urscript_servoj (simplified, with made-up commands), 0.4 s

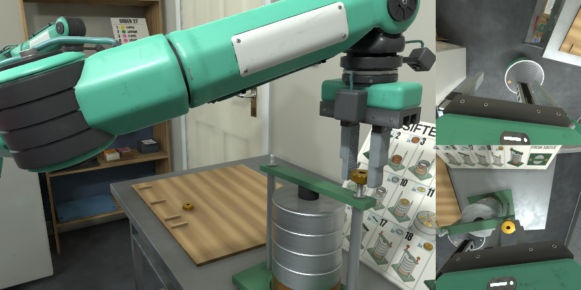R joints 114 72 -100 62 -90 105 -15, 556 -708 252, 1 0 -100, 8 -100 0, 27. L joints 113 69 -83 129 115 -107 64, 390 307 275, 0 0 -100, 0 -100 0, 110. Torso joints 546. Base. Camera 164 -1005 419, 49 83 -26, 86 -51 -2
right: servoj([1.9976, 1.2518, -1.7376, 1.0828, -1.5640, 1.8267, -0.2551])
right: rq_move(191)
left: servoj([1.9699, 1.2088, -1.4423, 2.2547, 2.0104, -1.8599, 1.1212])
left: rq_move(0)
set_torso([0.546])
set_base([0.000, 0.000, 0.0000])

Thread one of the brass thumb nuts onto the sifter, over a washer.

right: servoj([1.9945, 1.2490, -1.7394, 1.0790, -1.5612, 1.8322, -0.2557])
right: rq_move(255)
set_base([0.000, 0.000, -0.0001])
